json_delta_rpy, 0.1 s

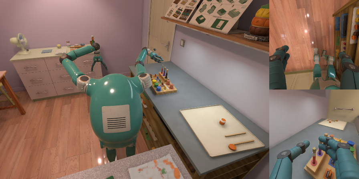R 519 -496 208, -73 -64 -25, -67 74 5, 22, tips 0 -20 146, 12 20 147, -12 19 147. L 494 164 149, 0 0 -100, 0 -100 0, 126, tips 0 75 145, 12 -74 147, -12 -74 147. Base. Camera -853 -33 796, 82 -11 -56, -12 -99 1

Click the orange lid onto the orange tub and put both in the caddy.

{"base": {"forward": -3.2, "left": -1.9, "turn_left": -1.3}}
